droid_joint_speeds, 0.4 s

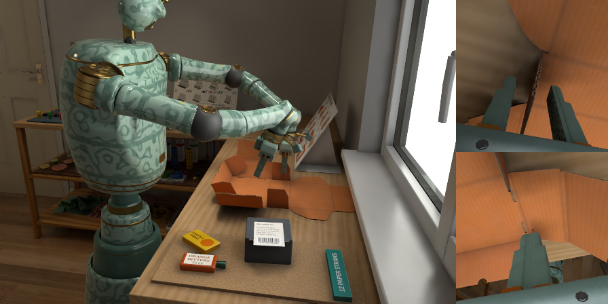R joints 80 7 -80 61 132 -125 99, 487 -36 132, -34 0 -94, 0 -100 1, 0. L joints 90 28 -113 64 120 -77 58, 564 232 51, -4 -1 -100, 2 -100 1, 36. Torso joints 349. Base. Camera 591 -1223 610, -16 93 -32, 99 17 1

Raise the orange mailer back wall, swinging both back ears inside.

[0.00, 0.00, 0.00, 0.00, 0.00, 0.00, 0.00, 1.00, -0.01, -0.02, 0.00, -0.02, 0.00, 0.00, 0.01, 1.00, 0.000, 0.000, 0.000, 0.000]
